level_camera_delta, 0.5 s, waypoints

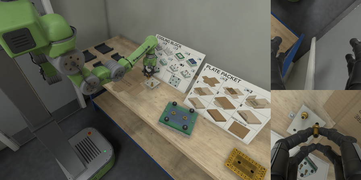R 100 731 887, 0 100 -1, -99 1 10, 6, tips 19 -11 146, 18 12 146, -18 5 146, -18 -6 146. L -720 841 1044, 0 100 0, -100 0 1, 126, tips 18 74 147, 18 -74 147, -18 -74 147, -18 74 147. Base. Camera 832, 0 71 70, 100 0 0

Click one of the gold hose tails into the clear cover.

R526461405501500501494t500512495i500482492m500484492r500516492 L500500500500500500500 B500500500
